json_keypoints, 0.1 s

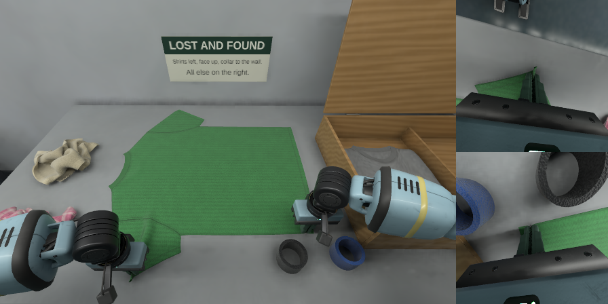R 403 -226 16, 1 1 -100, -1 100 1, 3. L 296 242 14, 0 1 -100, 0 100 1, 4. Base. Head 0 46. Camera 137 -1 608, 70 0 -72, 0 -100 0
{"right": {"points": [402.2, -228.1, 135.5, 403.2, -238.1, 15.4, 402.9, -214.8, 15.7]}, "left": {"points": [295.9, 240.7, 134.4, 296.0, 253.5, 14.5, 296.1, 230.0, 14.3]}, "base": [0.0, 0.0, 0.000], "head": [-0.001, 0.800]}

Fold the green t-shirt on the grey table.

{"right": {"points": [403.2, -228.1, 141.5, 404.1, -237.2, 21.4, 404.0, -215.8, 21.7]}, "left": {"points": [297.3, 241.0, 144.4, 297.1, 253.1, 24.5, 297.1, 232.4, 24.2]}, "head": [-0.001, 0.799]}
